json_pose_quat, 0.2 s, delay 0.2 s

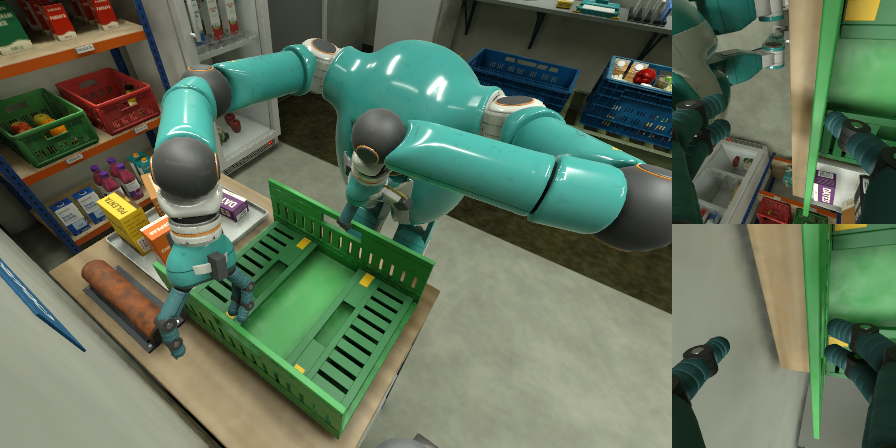R 648 19 168, 29 21 -93, -96 8 -28, 79, tips 0 -54 146, 12 42 147, -12 42 147. L 313 61 171, -30 -21 -93, 95 -8 -29, 78, tips 0 42 146, 12 -53 147, -12 -53 147. Base. Camera 732 281 619, -58 -38 -72, -58 81 3
{"right": {"position": [0.648, 0.019, 0.168], "rotation": [0.182, -0.678, 0.712, -0.026], "gripper": 0.079, "thumb": [0.000, -0.054, 0.146], "index": [0.012, 0.042, 0.147], "middle": [-0.012, 0.042, 0.147]}, "left": {"position": [0.313, 0.061, 0.171], "rotation": [0.028, -0.711, -0.677, 0.187], "gripper": 0.078, "thumb": [0.000, 0.042, 0.146], "index": [0.012, -0.053, 0.147], "middle": [-0.012, -0.053, 0.147]}, "base": [0.000, 0.000, 0.000]}

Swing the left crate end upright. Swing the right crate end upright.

{"right": {"position": [0.643, 0.018, 0.167], "rotation": [0.181, -0.678, 0.712, -0.025], "gripper": 0.089, "index": [0.012, 0.052, 0.147], "middle": [-0.012, 0.052, 0.147]}, "left": {"position": [0.318, 0.061, 0.170], "gripper": 0.090, "thumb": [0.000, 0.054, 0.146]}}
